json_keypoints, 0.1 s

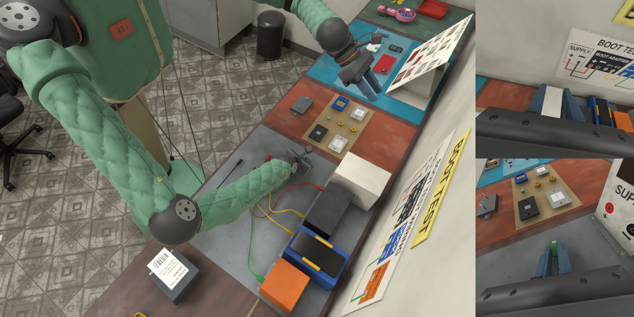R 706 209 30, 20 75 -63, 96 -26 0, 13. L 826 238 439, 80 -7 -59, -8 -100 0, 32. Base. Camera 828 -510 1058, -30 47 -83, 85 52 -1
{"right": {"points": [681.2, 119.4, 105.5, 690.0, 213.5, 29.7, 721.6, 204.9, 29.8]}, "left": {"points": [729.0, 245.9, 509.8, 823.4, 211.9, 438.9, 827.6, 264.2, 439.0]}, "base": [0.0, 0.0, 0.000]}

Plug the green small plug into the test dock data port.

{"right": {"points": [676.5, 92.2, 136.1, 696.1, 183.7, 60.2, 715.3, 177.3, 60.2]}, "left": {"points": [728.9, 245.9, 509.6, 823.3, 212.1, 438.6, 827.6, 264.4, 438.8]}, "base": [0.2, 0.0, 0.000]}
